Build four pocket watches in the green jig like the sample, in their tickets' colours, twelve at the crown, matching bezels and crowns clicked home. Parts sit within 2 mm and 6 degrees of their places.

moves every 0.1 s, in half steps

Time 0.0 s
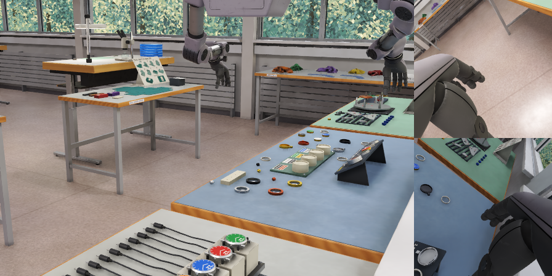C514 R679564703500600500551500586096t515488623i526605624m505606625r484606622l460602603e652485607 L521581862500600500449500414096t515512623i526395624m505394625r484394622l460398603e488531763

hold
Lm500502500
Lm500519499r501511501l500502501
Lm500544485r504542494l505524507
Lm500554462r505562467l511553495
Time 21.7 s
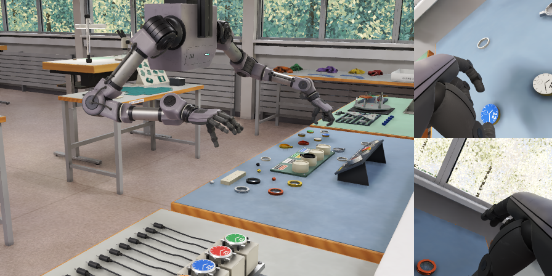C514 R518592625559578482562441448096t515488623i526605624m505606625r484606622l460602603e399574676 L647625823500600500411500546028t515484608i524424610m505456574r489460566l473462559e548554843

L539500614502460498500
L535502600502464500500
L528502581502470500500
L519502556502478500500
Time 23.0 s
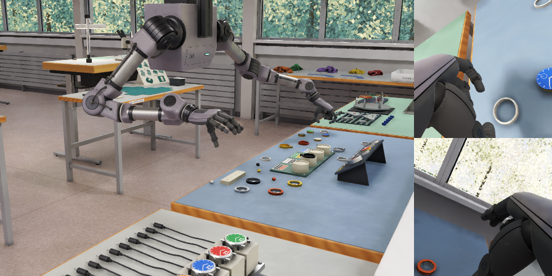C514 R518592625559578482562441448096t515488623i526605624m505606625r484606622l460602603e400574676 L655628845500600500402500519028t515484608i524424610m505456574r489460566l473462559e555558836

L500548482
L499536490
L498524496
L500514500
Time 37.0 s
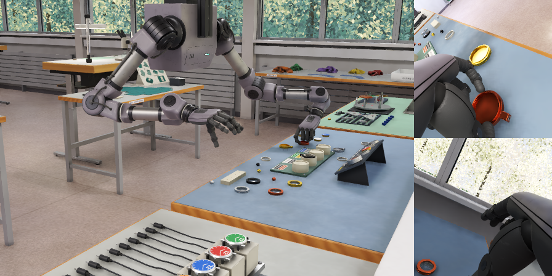C514 R518592625559578482562441448096t515488623i526605624m505606625r484606622l460602603e400574676 L616638780500600500572500570027t515482609i524424610m505456567r489460559l473463554e558577806

L500490500
L500480500m500500497r500499498l500499498
L500472498500498500500
L501460486500490500500
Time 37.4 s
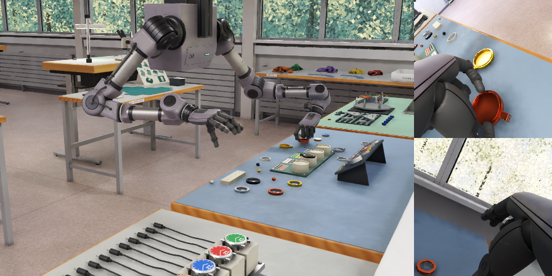C514 R518592625559578482562441448096t515488623i526605624m505606625r484606622l460602603e400574676 L616634780500600500571500570027t515482609i524424610m505456564r488459557l473461552e558576808

L503452470500480500500m500499499r500498499l500499499
L505454444500466500500
L506464422500452500500
L506480398498438500500
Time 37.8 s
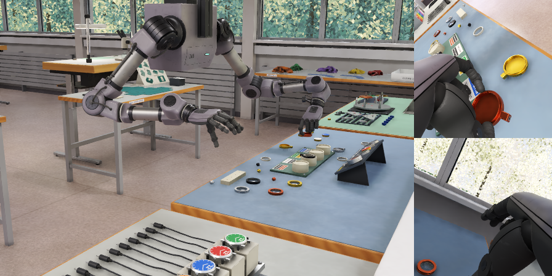C514 R518592625559578482562441448096t515488623i526605624m505606625r484606622l460602603e400574676 L617625768500600501552499586028t515482609i524424610m505455563r488457556l472460551e556577810

L507494384498428500500
L508500378498426500500
L510500374498424500500
L510500376500424498500
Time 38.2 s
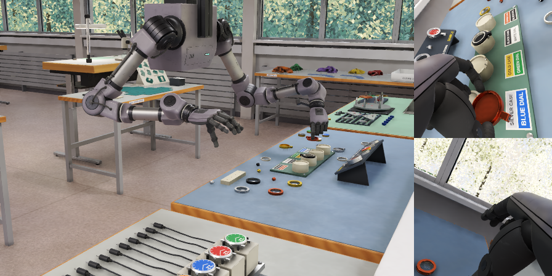C514 R518592625559578482562441448096t515488623i526605624m505606625r484606622l460602603e400574676 L619624743499600500499500600028t515482609i524424610m505455563r488457556l472460551e548586796

L510500380500426498500
L508500392500434498500
L508500412500446498500
L506502440500462498500
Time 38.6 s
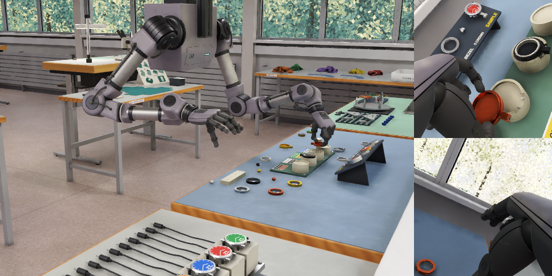C514 R518592625559578482562441448096t515488623i526605624m505606625r484606622l460602603e400574676 L620624722499600499457500590028t515482609i524424610m505455563r488457556l472460551e538591770

L501502464502476498500
L500500484
hold
L502500500500500500500
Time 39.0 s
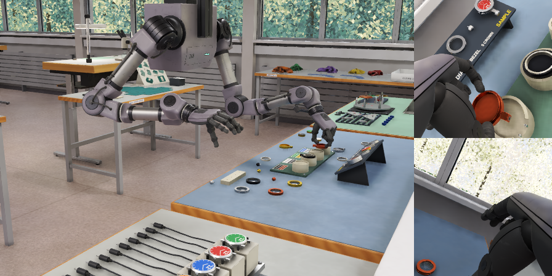C514 R518592625559578482562441448096t515488623i526605624m505606625r484606622l460602603e400574676 L621624715500600500444500583028t515482609i524424610m505455563r488457556l472460551e535591763

hold
B500499499
B496495489
B489487472
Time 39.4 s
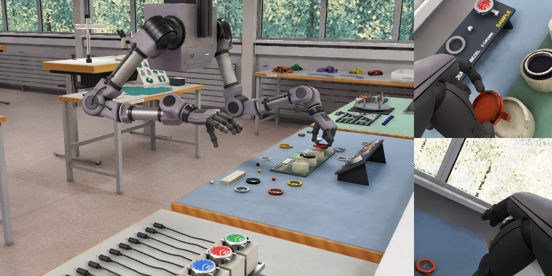C514 R517592624559578481561441447096t515488623i526605624m505606625r484606622l460602603e398574677 L621624713500600500445500583028t515482609i524424610m505455563r488457556l472460551e535591762

B482479456
B478474444
L494502497t503488497l500499500 B477473442
B479476448
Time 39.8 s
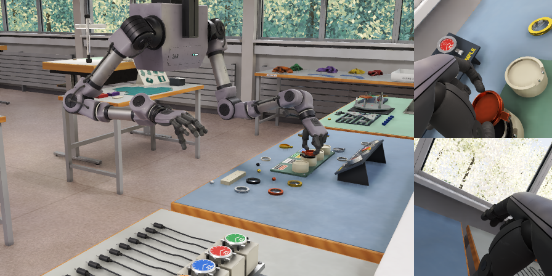C514 R486592615556578472553441439096t515488623i526605624m505606625r484606622l460602603e377574685 L602624687500600500458500591028t515482609i524424610m505455563r488457556l472460551e525591748

B484481459
B492490478
hold
hold
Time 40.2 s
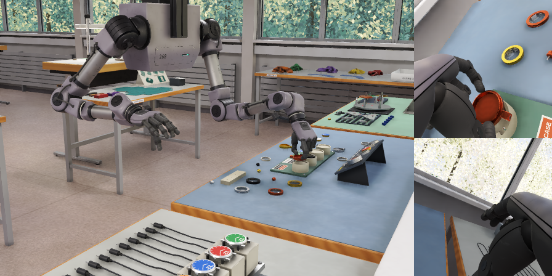C514 R469592612553578468547441435096t515488623i526605624m505606625r484606622l460602603e367574690 L590624674500600500465500594028t516482609i524424610m505455563r488457556l472460551e520591741

hold
hold
hold
hold
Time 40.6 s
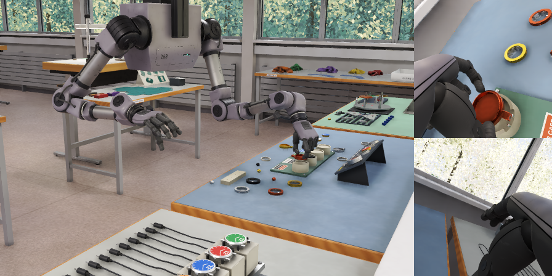C514 R471592612553578468548441435096t515488623i526605624m505606625r484606622l460602603e368574690 L592624675500600500465500594028t516482609i524424610m505455563r488457556l472460551e520591742

L500508500500502500500
L500518502
L500518502500502500500
L500512502
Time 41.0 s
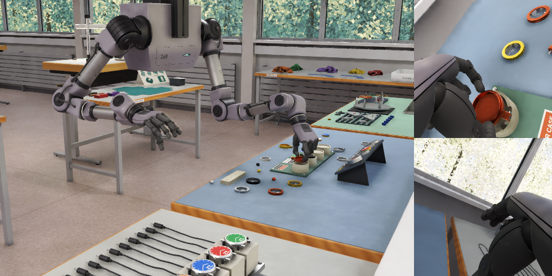C514 R471592612553578468548441435096t515488623i526605624m505606625r484606622l460602603e368574690 L592627675500600500466500594028t516482609i524424610m505455563r488457556l472460551e520591742

L502510500
L502508500
L500506500
L500504500
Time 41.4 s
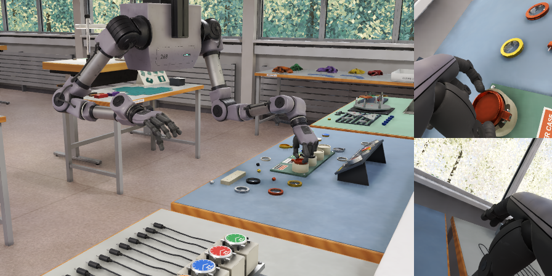C514 R471592612553578468548441435096t515488623i526605624m505606625r484606622l460602603e368574690 L592629675500600500466500594028t516482609i524424610m505455563r488457556l472460551e520591743

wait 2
L500500500
hold
Lt501491498i499509497
Lt500497499i500503499
Lt500501500i500499500
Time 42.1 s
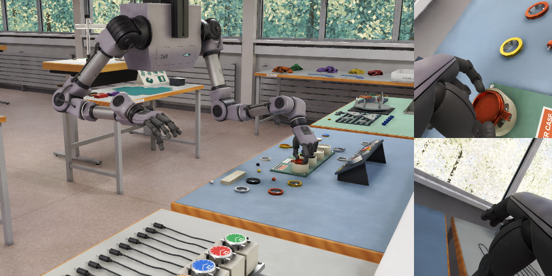C514 R471592612553578468548441435096t515488623i526605624m505606625r484606622l460602603e368574690 L592629675500600500466500594028t516482609i524424610m505455563r488457556l472460551e520592743

hold
Lt500502500i500498500
Lt500504502i500497503m500501504r500502503l500501503
Lt500505504i500496504m500502507r500501505l500501504
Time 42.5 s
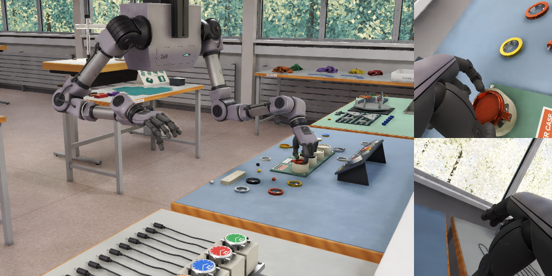C514 R471592612553578468548441435096t515488623i526605624m505606625r484606622l460602603e368574690 L592629675500600500466500594030t516484609i524423610m505455563r488457556l472460551e520592743

Lm500502507r500501505l500501504
Lm500500506r500501506l500501504
Lm500499504l500501504
Lm500499503r500501504l500501503
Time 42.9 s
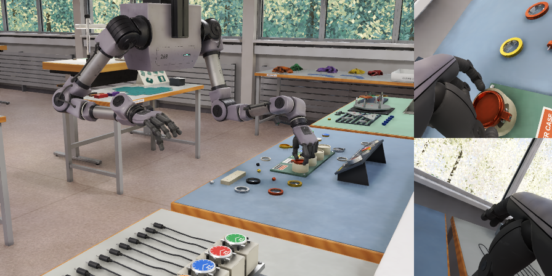C514 R471592612553578468548441435096t515488623i526605624m505606625r484606622l460602603e368574690 L592629675500600500466500594035t516488613i524419614m505457572r489459564l473461557e520592743

Ll500501502
Lm500500501
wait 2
L500496500t500496496i500504496
L500494500t500498500i500502500
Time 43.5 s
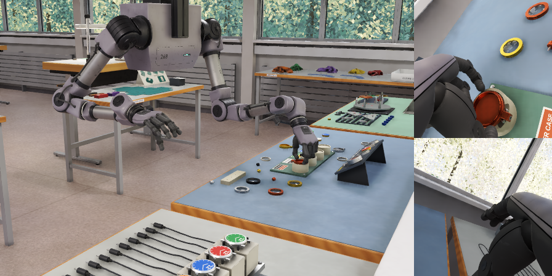C514 R471592612553578468548441435096t515488623i526605624m505606625r484606622l460602603e368574690 L592628675500600500466500594032t516486611i524422612m505457574r489460566l473462559e520592743

L500490500t500496499i500504499m500500498r500500498l500500498
L500486500t500498498i500502498m500500501r500500501l500500501
L495486506t500499499i500501499m500500501r500500501l500500501
L490488517t500498499i500501499m500500498r500500498l500500498
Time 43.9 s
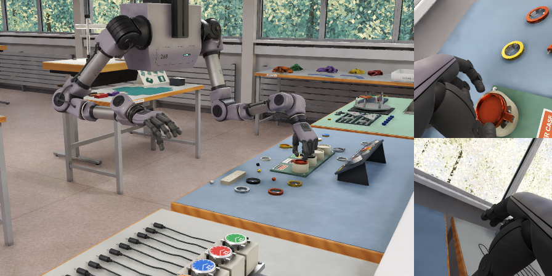C514 R471592612553578468548441435096t515488623i526605624m505606625r484606622l460602603e368574690 L591626676500600500466500594029t516484610i524423611m505457574r489460566l473462560e520592743

L478494538t499501499i500498500m500499500r500501500l500500499
L464498559t500499499i500501499m500500499r500500499
L450502582t500499500i500502499m500500498r500499498l500499499
L442502597t500500499i500500499m500500501r500500501l500500501
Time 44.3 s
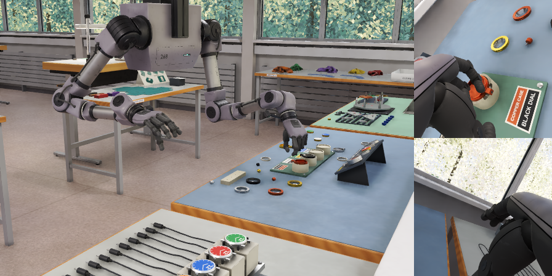C514 R471592612553578468548441435096t515488623i526605624m505606625r484606622l460602603e367574690 L583625690501600500466500594027t516483609i523425610m505456572r489459564l473462558e513595755

L438500604t500499499i500501499
L440500603t500501499i500499500
L445502593
L457502574500502502500
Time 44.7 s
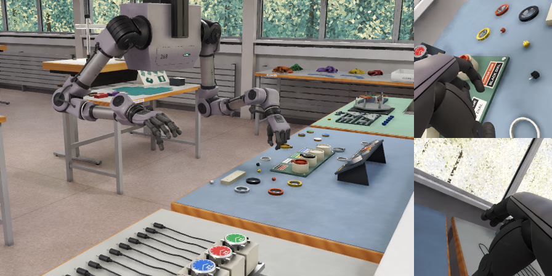C514 R470592612553578468548441435096t515488623i526605624m505606625r484606622l460602603e367574690 L570625711500600500466500594028t516483608i524424610m505456574r489460566l473462559e503594782

L469500551
L483500530
L493500511
L498500502
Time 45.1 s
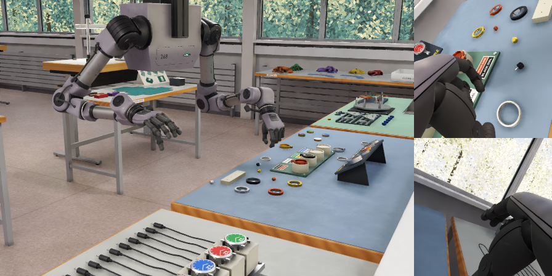C514 R471592612553578468548441435096t515488623i526605624m505606625r484606622l460602603e367574690 L567625717500600500467500594029t515484608i524424610m505456574r489460566l473462559e502590794

hold
hold
L494522497
L490544497
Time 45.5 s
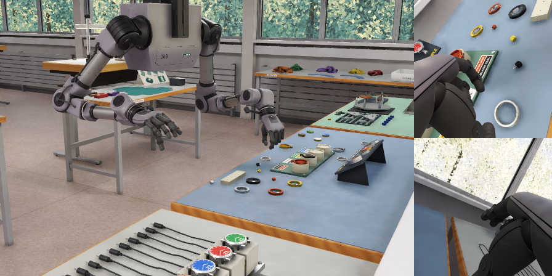C514 R471592612553578468548441435096t515488623i526605624m505606625r484606622l460602603e368574690 L566628717500600500467500594029t515484608i524424610m505456574r489460566l473462559e500591793

L486552495
L488548495
L492536497
L498524500
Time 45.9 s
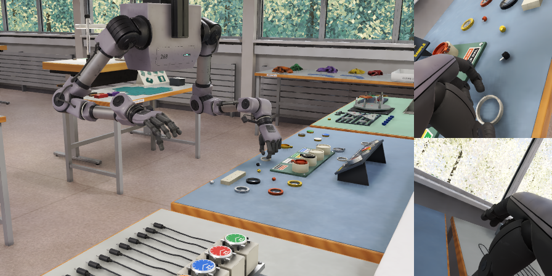C514 R471592612553578468548441435096t515488623i526605624m505606625r484606622l460602603e368574690 L564637716500600500467500594029t515484608i524424610m505456574r489460566l473462559e495592790

L500514500
L502508500
hold
L500500500
hold
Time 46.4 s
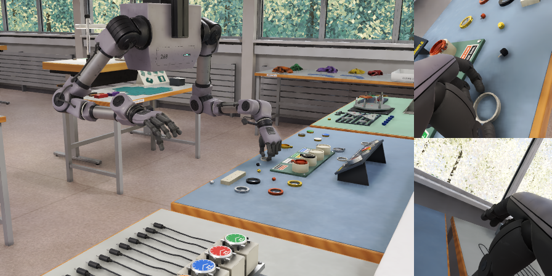C514 R471592612553578468548441435096t515488623i526605624m505606625r484606622l460602603e368574690 L564639716500600500467500594029t515484608i524424610m505456574r489460566l473462559e494592789

hold
Lt500497500i500502500
Lt500493500i500505500
Li500505500
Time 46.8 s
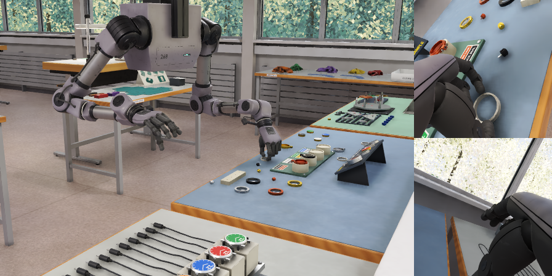C514 R471592612553578468548441435096t515488623i526605624m505606625r484606622l460602603e368574690 L564639716500600500467500594025t516481608i523426610m505456574r489460566l473462559e494592789

Li500505500
Lt500502500i500501499
Lt501499499i500504498m500500498r500500498l500500499
Li500503499m500500497r500500497l500500497
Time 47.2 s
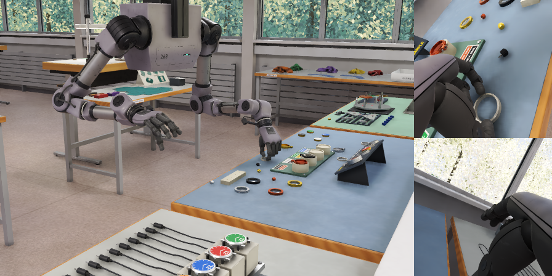C514 R471592612553578468548441435096t515488623i526605624m505606625r484606622l460602603e368574690 L564639716500600500467500594022t516480608i523429609m505456573r489460565l473462559e494592789

Lt501496499i500503500m500500497r500500497
Lt500496499m500500497r500500497l500500498
Lm500500497r500500497l500500498
L500502500m500500497r500499498
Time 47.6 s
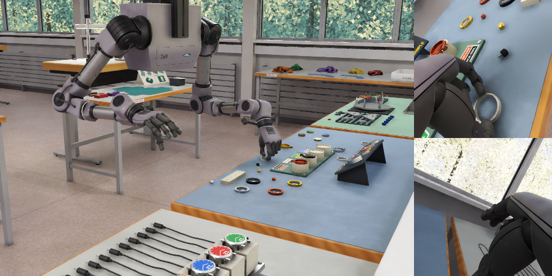C514 R471592612553578468548441435096t515488623i526605624m505606625r484606622l460602603e368574690 L564639716500600500467500594022t515479608i523429609m505456569r489460561l473462555e494592789

hold
L500498500m500500498r500499499l500499499
L500492500
L500482500
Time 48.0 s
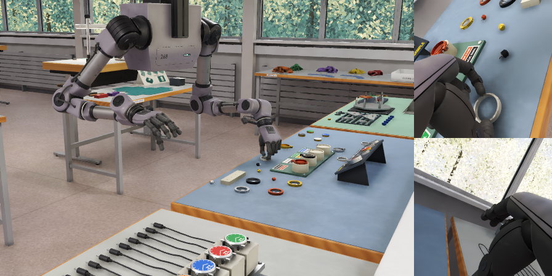C514 R471592612553578468548441435096t515488623i526605624m505606625r484606622l460602603e368574690 L564638716500600500467500594022t515479608i523429610m505456567r488459560l473462554e495592789

L502470498
L507458489
L516450475500502500500
L531450455500506500500
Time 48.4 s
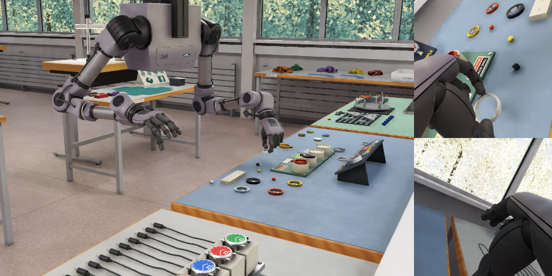C514 R470592612553578468548441435096t515488623i526605624m505606625r484606622l460602603e368574690 L566628712500600500468500595022t515479608i523429610m505456566r488459560l473461554e498593787

L544460436500508500500
L556476417500510500500
L564490404500512500500
L566498402500512500500
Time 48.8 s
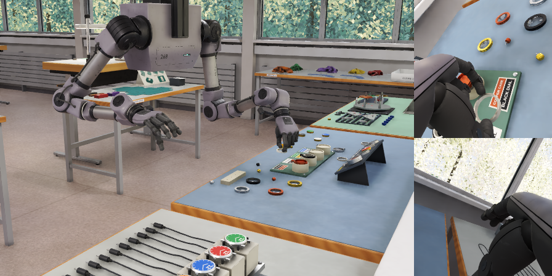C514 R471592612553578468547441435096t515488623i526605624m505606625r484606622l460602603e368574690 L577624696500600500475500597022t515479608i523429610m505456566r488459560l473461554e510596766

L563498408500510498500
L556498419500510498500
L547500430500508500500
L533500453500506500500
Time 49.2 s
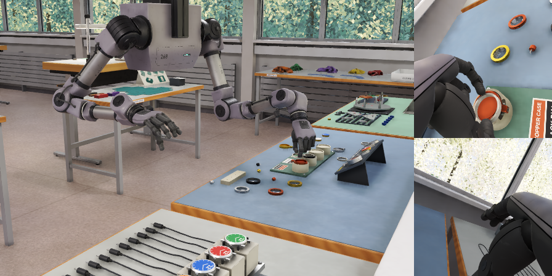C514 R471592612553578468547441435096t515488623i526605624m505606625r484606622l460602603e368574690 L590624678500600501482499598022t515479608i523429610m505456566r488459560l473461554e523592746

L519500472
L507502489
hold
hold
hold
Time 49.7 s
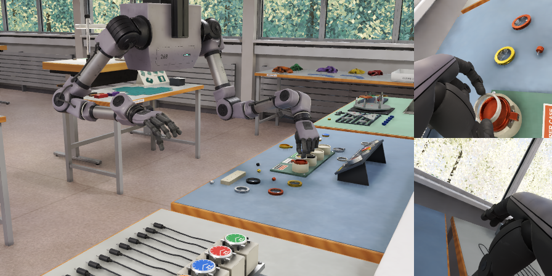C514 R471592612553578468548441435096t515488623i526605624m505606625r484606622l460602603e368574690 L592624675500600500484500599022t515479608i523429610m505456566r488459560l473461554e525590743

hold
L500506500
L500514500
L500516502
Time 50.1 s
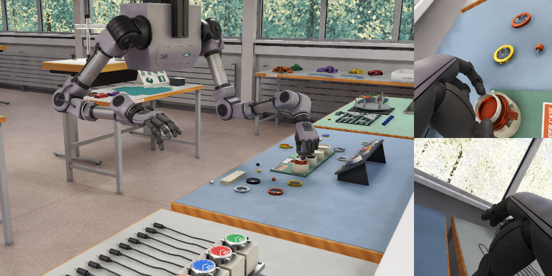C514 R471592612553578468548441435096t515488623i526605624m505606625r484606622l460602603e368574690 L592625675500600500483500599022t515479608i523429610m505456566r488459560l473461554e525590743

L500512502
L500510500
L500510498
L500508500i499504499r500499499l500499499
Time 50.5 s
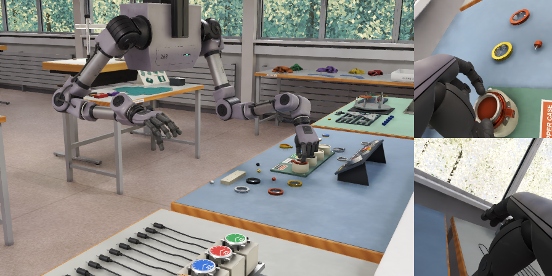C514 R471592612553578468548441435096t515488623i526605624m505606625r484606622l460602603e368574690 L592628675500600500484500599021t515479608i523429610m505456566r488459560l473461554e525590743

L500504500
hold
hold
Lt501498500i500502499
Lt500499500i500499500
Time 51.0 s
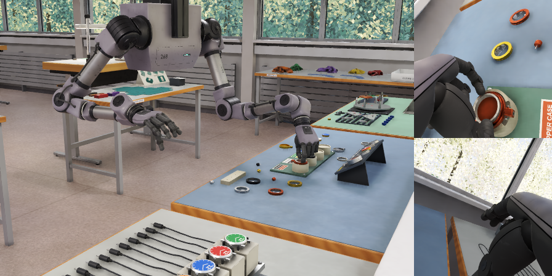C514 R471592612553578468548441435096t515488623i526605624m505606625r484606622l460602603e368574690 L592628675500600500483500599022t515479608i523429610m505456566r488458559l472461553e525590743

Lt500501500
Li500499500
Lt500502500i500498500
Lt500502500
Lt500504500i500494501
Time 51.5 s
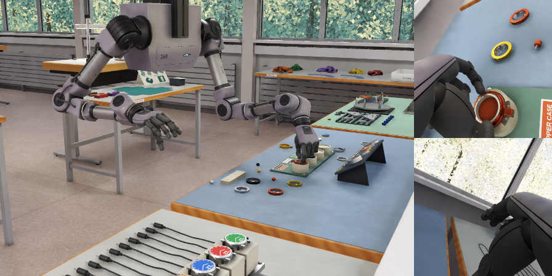C514 R471592612553578468548441435096t515488623i526605624m505606625r484606622l460602603e368574690 L592628675500600500483500599025t515481608i523427609m505456566r488458559l472461553e525590743

Lt500503500
Li500495500m500500501r500500501l500500501
Li500499499m500500504r500501504l500501503
Li500501499m500500505r500501505l500501504
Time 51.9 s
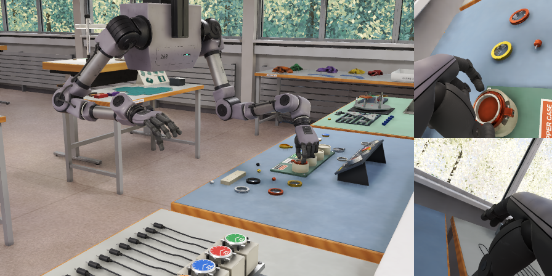C514 R471592612553578468548441435096t515488623i526605624m505606625r484606622l460602603e368574690 L592628675500600500483500599030t515484608i524422610m505456569r488459561l473461555e525590743

Lm500500505r500501505l500501504
Li500501500m500500504r500501503l500501503
Lr500501502
hold
hold
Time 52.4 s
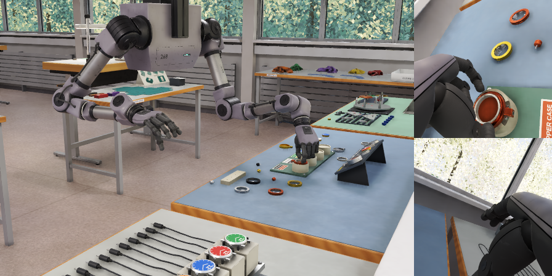C514 R471592612553578468548441435096t515488623i526605624m505606625r484606622l460602603e368574690 L592628675500600500483500599029t515484608i524424609m505456574r489460566l473462559e525590743

L500496500t500504504i500496504
L500494500i500495505
L500490500t500503504
L500486502i500499501
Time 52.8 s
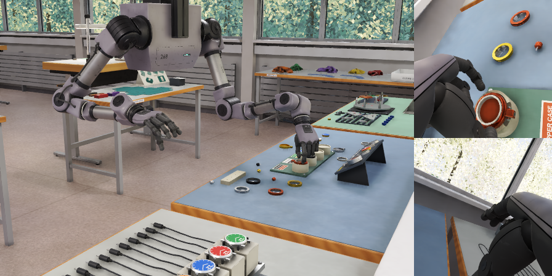C514 R471592612553578468548441435096t515488623i526605624m505606625r484606622l460602603e368574690 L592627675500600500483500599035t515488613i524419614m505456574r489460566l473462559e525590743

L499486508500496500500
L498488516500490500500
L499492534500476500500
L499496554500464500500
